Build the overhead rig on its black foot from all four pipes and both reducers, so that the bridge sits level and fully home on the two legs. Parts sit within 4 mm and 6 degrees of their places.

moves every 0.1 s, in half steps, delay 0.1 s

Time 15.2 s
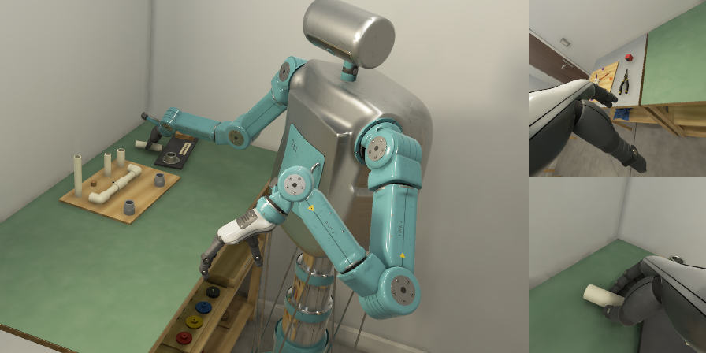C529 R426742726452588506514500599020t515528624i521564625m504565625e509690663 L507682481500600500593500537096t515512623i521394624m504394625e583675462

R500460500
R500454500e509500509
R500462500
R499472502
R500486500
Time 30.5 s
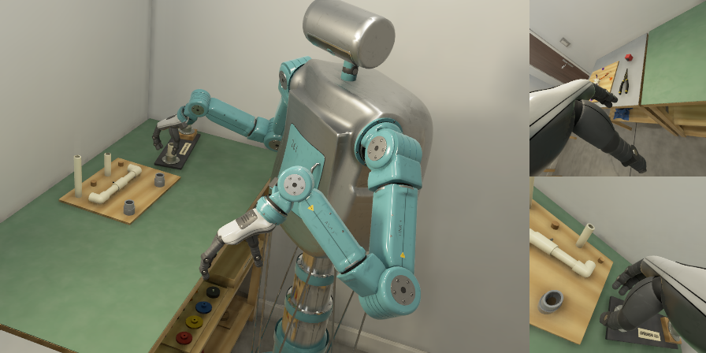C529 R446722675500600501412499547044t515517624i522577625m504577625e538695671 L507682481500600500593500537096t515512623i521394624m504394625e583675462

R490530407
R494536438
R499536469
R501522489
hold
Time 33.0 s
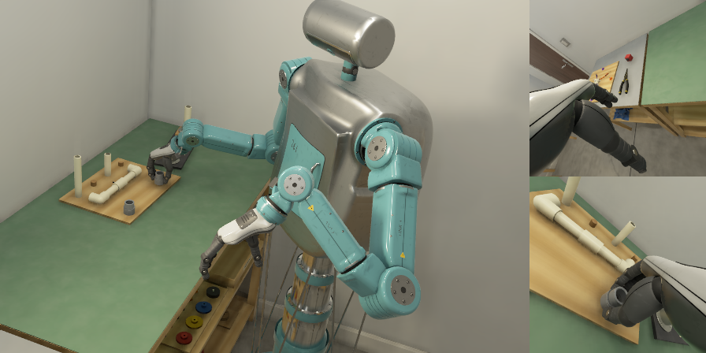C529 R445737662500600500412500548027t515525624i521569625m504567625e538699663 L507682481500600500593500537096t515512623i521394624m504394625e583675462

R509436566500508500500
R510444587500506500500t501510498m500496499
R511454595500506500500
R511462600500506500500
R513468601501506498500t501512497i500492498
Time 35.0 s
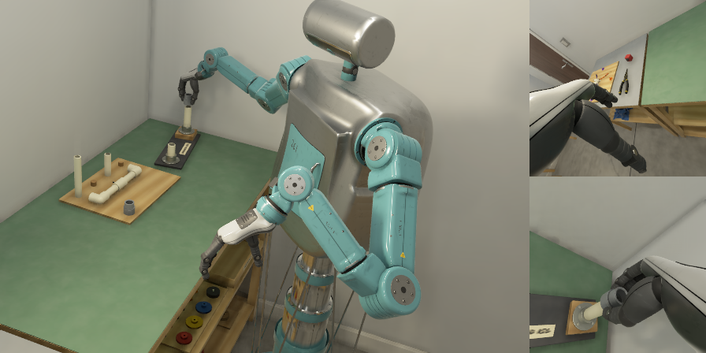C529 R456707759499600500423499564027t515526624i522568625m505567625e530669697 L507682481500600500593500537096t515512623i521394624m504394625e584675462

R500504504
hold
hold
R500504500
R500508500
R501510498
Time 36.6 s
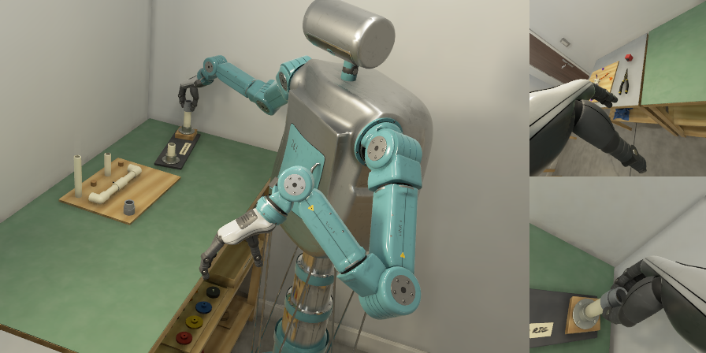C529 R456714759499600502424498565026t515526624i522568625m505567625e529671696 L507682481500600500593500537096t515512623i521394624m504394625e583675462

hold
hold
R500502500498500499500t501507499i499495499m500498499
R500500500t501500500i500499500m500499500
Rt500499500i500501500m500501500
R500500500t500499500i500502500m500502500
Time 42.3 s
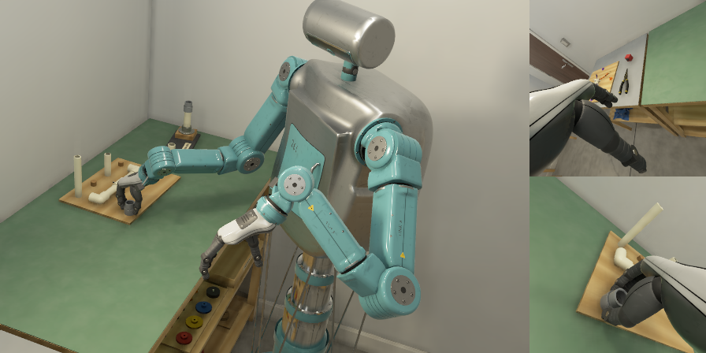C529 R429741614500600500418500557028t515524624i521567626m504568625e512698639 L507682481500600500593500537096t515512623i521394624m504394625e583675462

R503480508
R504462520m500497499
R509456551i499491498
R517460581e520496567
R522468599t501512498m500496499e527494579
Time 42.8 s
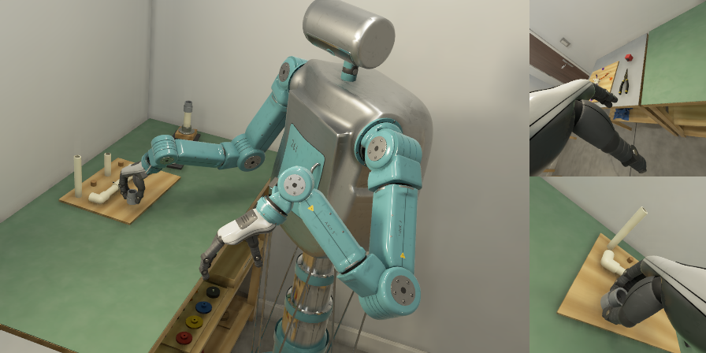C529 R432733624500600500418500557027t515525624i521567626m504568625e515698648 L507682481500600501593500537096t515512623i521394624m504394625e584675462

R523474601t501513497i500490497e532492577
R523478601500500500500t501515497i500489497
R521480601t501515496m500496498
R521480602i499490497
R522480603502500501500t502515496
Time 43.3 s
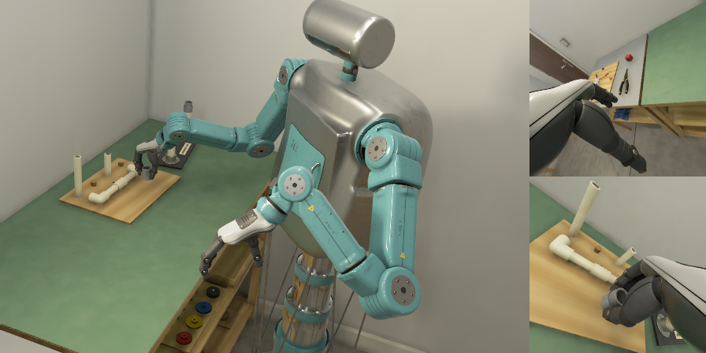C529 R437727651500600499417500556026t514525624i522567626m504567625e524695667 L507682481500600501593500537096t515512623i521394624m504394625e584675462

R522480603
R523482601
R523482601
R522482603e538468551
R522482603
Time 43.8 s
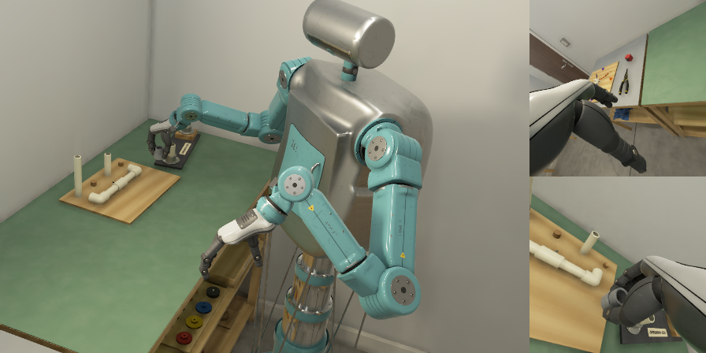C529 R444721681499600500417499556026t514525624i522567626m504567625e534688681 L507682481500600501593500537096t515512623i521394624m504394625e584675462

R522484603
R522492599
R520500589502500501500
R514512564
R509518537
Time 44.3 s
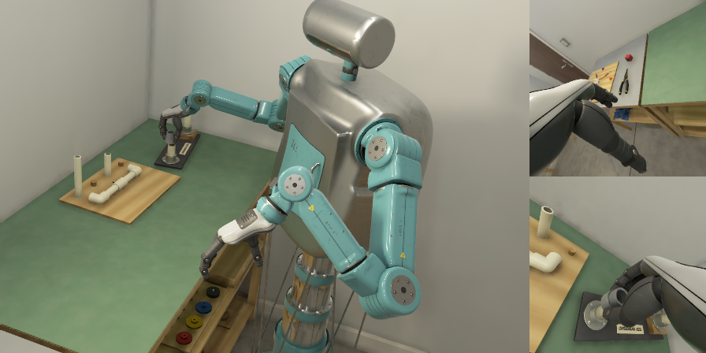C529 R448721703499600500417499556026t514525624i522567626m504567625e542682688 L507682481500600500593500537096t515512623i521394624m504394625e584675462

R504514515
hold
hold
hold
R500502500
R498506499
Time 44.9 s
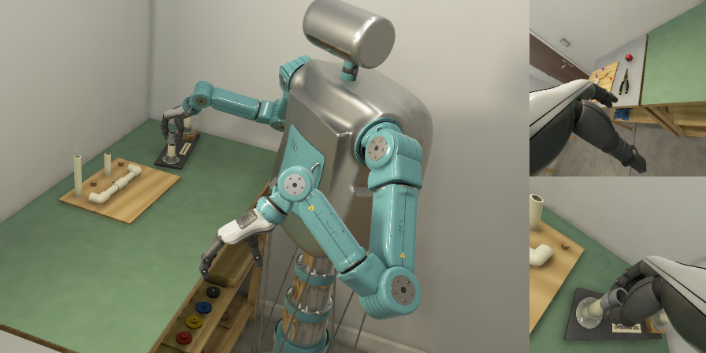C529 R449722704499600501417499556026t514525624i522567626m504567625e542682688 L507682481500600500593500537096t515512623i521394624m504394625e583675462

R499510497
R501512498
R500512500
R500512500
R500512500
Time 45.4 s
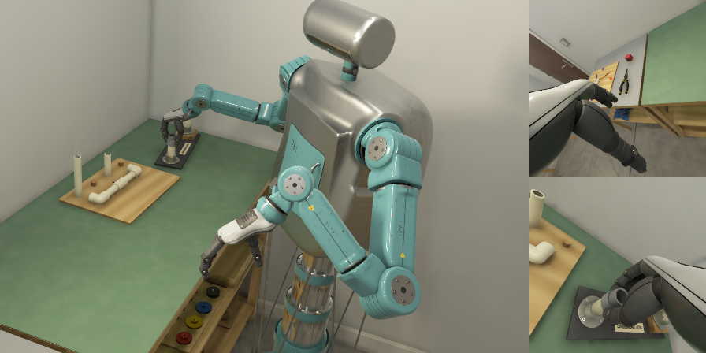C529 R448725704499600501417499556026t514525624i522567626m504567625e542683687 L507682481500600500593500537096t515512623i521394624m504394625e583675462

R500512500
R500512500
R500512500
R500510500
R500510500
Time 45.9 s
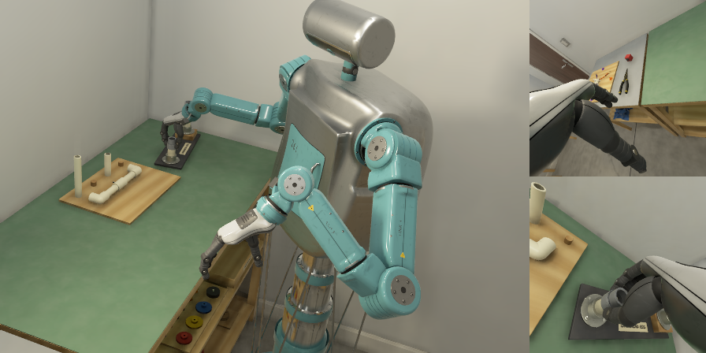C529 R448728704499600501417499556026t514525624i522567626m504567625e542684686 L507682481500600500593500537096t515512623i521394624m504394625e583675462

R500508500
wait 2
Rt502508499i499494499m500498500
R500500500t500501500i500499500m500499500
R500498500t500499500i500501500m500501500
Rt500499500i500501500m500502500
R500498500t500498500i500502500m500503500
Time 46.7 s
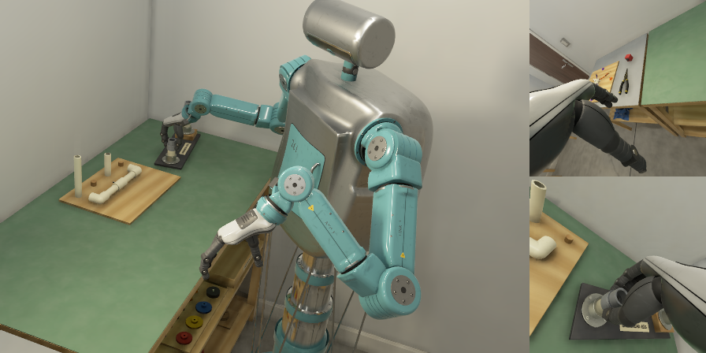C529 R448729704499600501417499556029t514524625i522568626m504568625e542684686 L507682481500600500593500537096t515512623i521394624m504394625e583675462

R500494500t500498500i500503500m500503500
R500478500t500493500i500509500m500507500
R496460498t501494500i500507500
R480448486
R461446471e456484515
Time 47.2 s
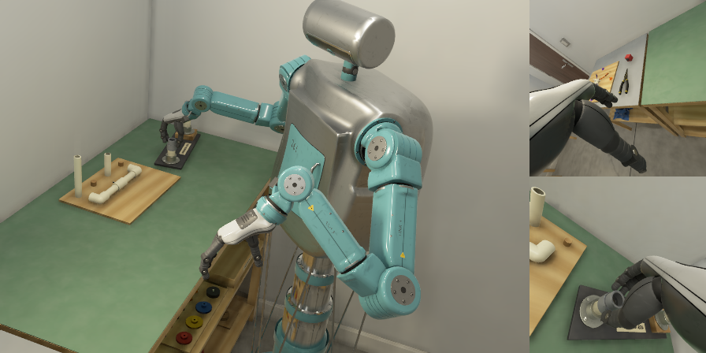C529 R448723703499600501417499556043t515518625i522576626m504576625e541682687 L507682481500600500593500537096t515512623i521394624m504394625e583675462

R440462454498500499500
R427478444
R422490439
R421496439t500505500i500495499m500497500
R420500440500500500500t500506500i500494499m500495500
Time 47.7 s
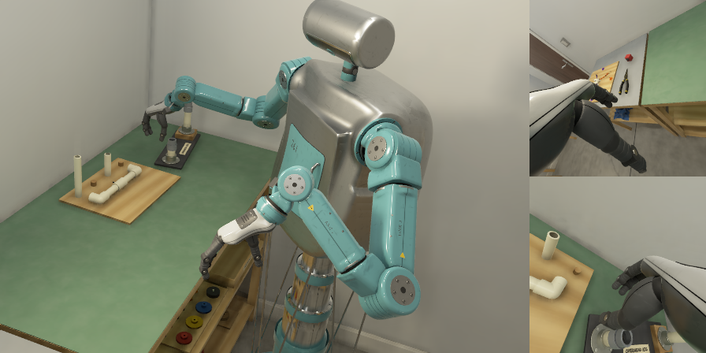C529 R431716690499600500417500556044t515517625i522577626m504576625e521681685 L507682481500600500593500537096t515512623i521394624m504394625e583675462

R421500439
R421502439i500499500m501500500
R422504439t500507499i499496500m500499500
R425506443500500500500t500501500i499500500
R434510447t500506499i500497500m500497500
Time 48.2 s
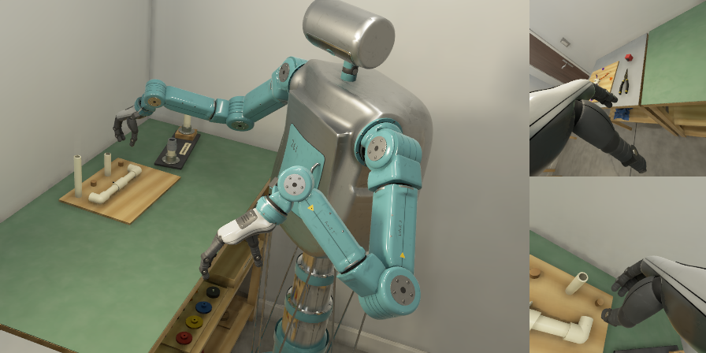C529 R410717674500600500418500557031t515525624i521570625m504573625e500680671 L507682481500600500593500537096t515512623i521394624m504394625e583675462

R452512462t500497500i500501500m500499500
R471514478m500499500
R489510490
hold
R500502500
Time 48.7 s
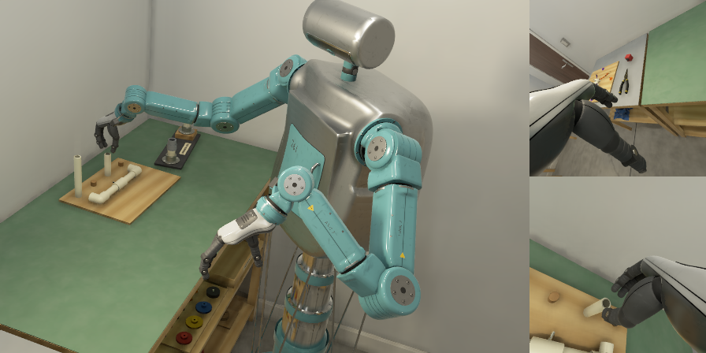C529 R401719667500600500418500557032t515523624i521570625m504571625e494678664 L507682481500600500593500537096t515512623i521394624m504394625e583675462

hold
hold
R500518500
R502538501
R502556501
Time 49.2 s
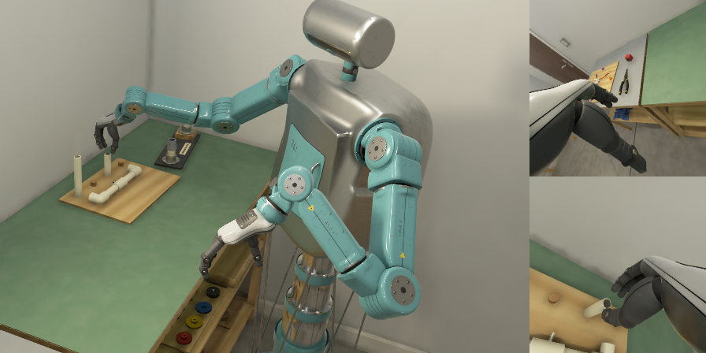C529 R401723667500600500418500557032t515523624i521570625m504570625e494679663 L507682481500600500593500537096t515512623i521394624m504394625e583675462

R500560500t500502500i500498500m500497500
R500552500t500504500i500496500m500495500
R500536500
R500520500t500504500i500496500m500495500
Rt500503500i500496500m500495500
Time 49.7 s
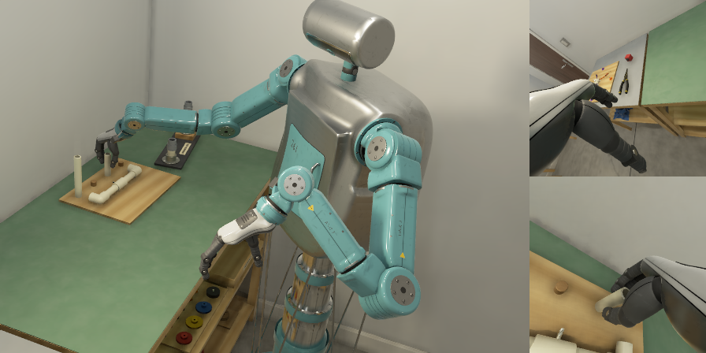C529 R401735667500600500417500557025t515526624i521567625m504566625e494681661 L507682481500600500593500537096t515512623i521394624m504394625e583675462

Rt500503500i500496500m500495500
Rt500503500i500496500m500495500
Rt500504500i500496500m500495500
Ri500496500m500495500
Rt499500500i500499500m500499500
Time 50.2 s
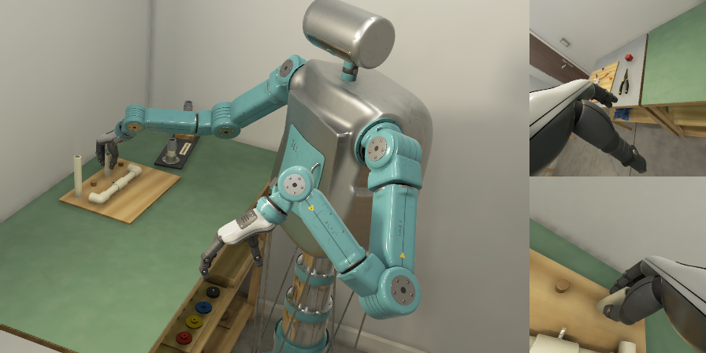C529 R401735667500600500417500557016t515530624i521562625m504559626e494681661 L507682481500600500593500537096t515512623i521394624m504394625e583675462

R500496500t500505499i500497499m500499499
R500478500t501510497i500495498m500497498
R503456504t501514496i500493497m500496498
R516442527
R534440555i499492498m501495498
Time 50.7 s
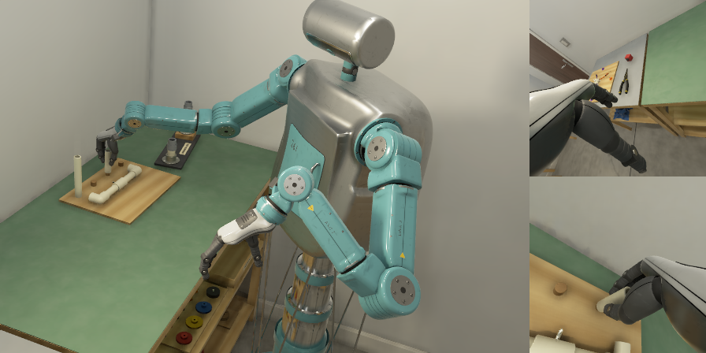C529 R402727669500600500418500557013t516531624i521561625m504559625e496680664 L507682481500600500593500537096t515512623i521394624m504394625e583675462

R545446574
R550456583e548482573
R551462585
R552466586
R552468586500500500500
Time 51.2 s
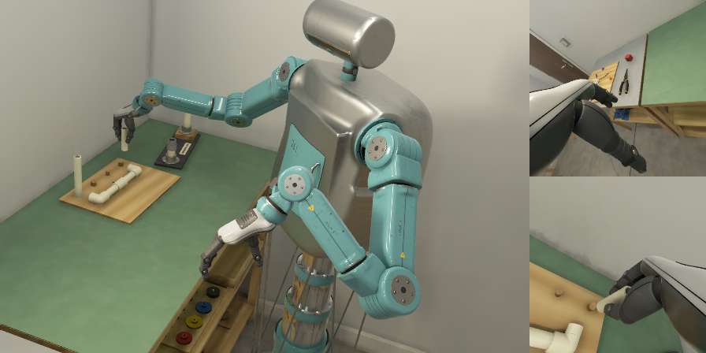C529 R414716688500600500417500556013t516531624i521561625m504559625e508676682 L507682481500600501593500537096t515512623i521394624m504394625e584675462

R552468586
R552468586
R552468586
R552468586
R552470586500500500500
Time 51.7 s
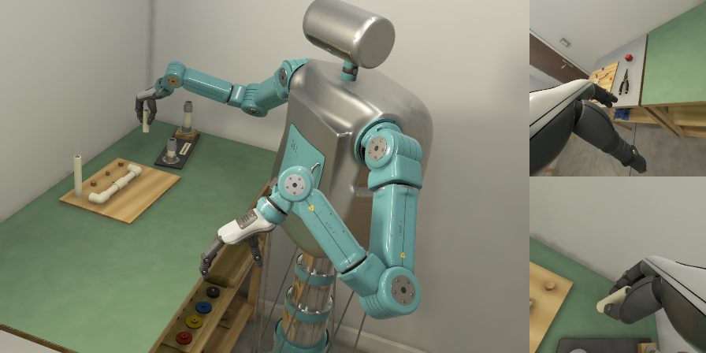C529 R429707713499600500417499556013t516531624i521561625m504559625e521671693 L507682481500600501593500537096t515512623i521394624m504394625e584675462

R554470587
R554468587
R552468586
R552468586
R552470586
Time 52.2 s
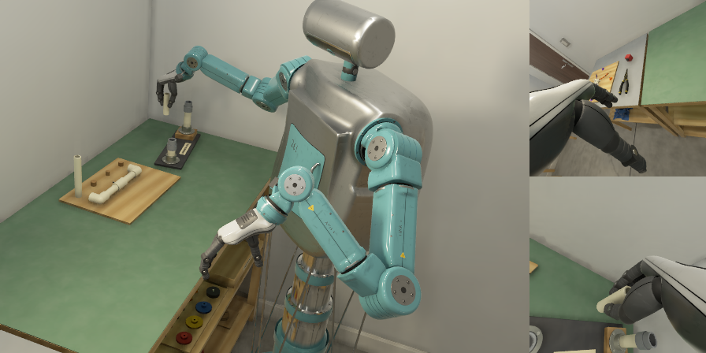C529 R443699736499600500417499556013t516531624i521561625m504559625e529668698 L507682481500600501593500537096t515512623i521394624m504394625e584675462

R552474586
R551480585
R548488577502500501500
R534502555
R521514532
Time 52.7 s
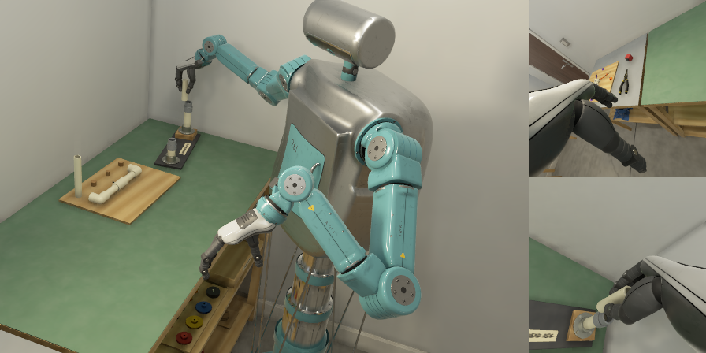C529 R454694756498600500417499556013t516531624i521561625m504559625e531663701 L507682481500600500593500537096t515512623i521394624m504394625e584675462

R508512515
hold
hold
hold
R500502500
R500508500
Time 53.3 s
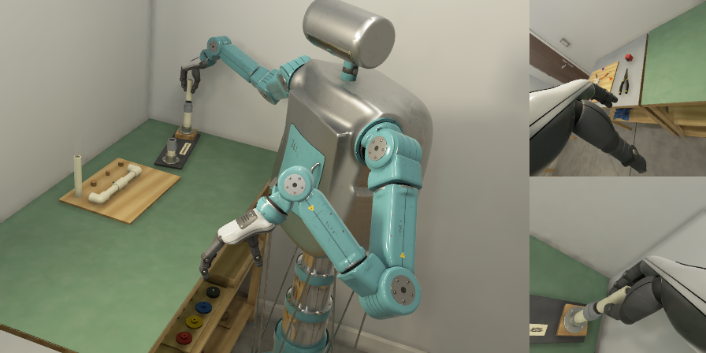C529 R456696759498600500417499556013t516531624i521561625m504559625e531663701 L507682481500600500593500537096t515512623i521394624m504394625e583675462

R498510499
R498512499
R500512500
R501512498
R500510500
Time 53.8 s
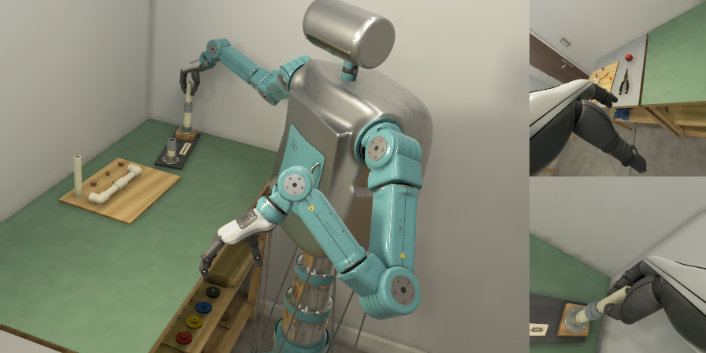C529 R456699758499600500417499556013t516531624i521561625m504559625e531664700 L507682481500600500593500537096t515512623i521394624m504394625e583675462

R500510500
R500512500
R500512500
R500512500
R500508500
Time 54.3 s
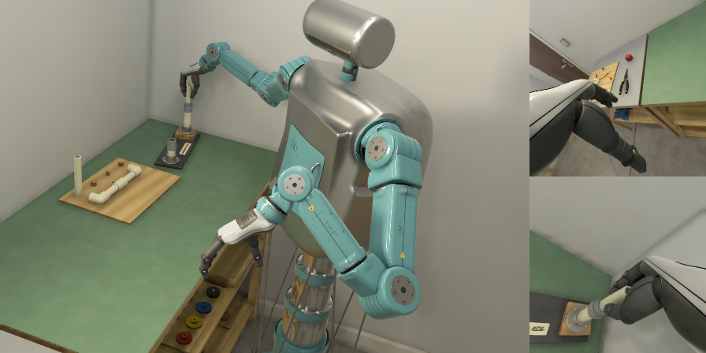C529 R456702758498600500417499556013t516531624i521561625m504559625e531665700 L507682481500600500593500537096t515512623i521394624m504394625e583675462

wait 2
Rt500507498i500495498m500497499
R500500500t500501500i500499500m500499500
Rt500499500i500501500m500501500
R500498500t500499500i500502500m500502500
R500498500t500498500i500502500m500503500
R500494500t500498500i500503500m500503500
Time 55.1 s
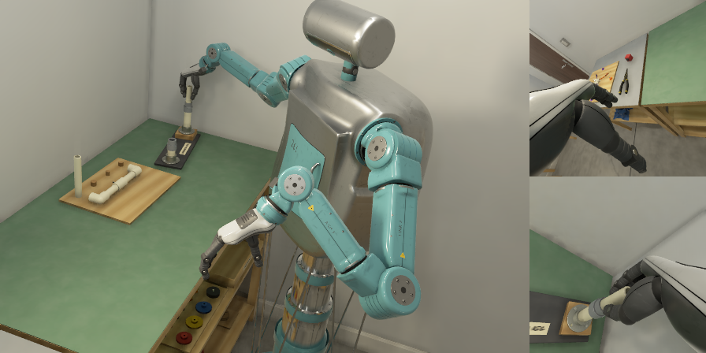C529 R456702758499600500417499556018t515529624i521563626m504561626e531665700 L507682481500600500593500537096t515512623i521394624m504394625e583675462

R500474500t500493500i500508500m500510500
R499452497t500494500
R493434488500498500500t500496500
R483430470500496500500
R467452443501492498500e500490504
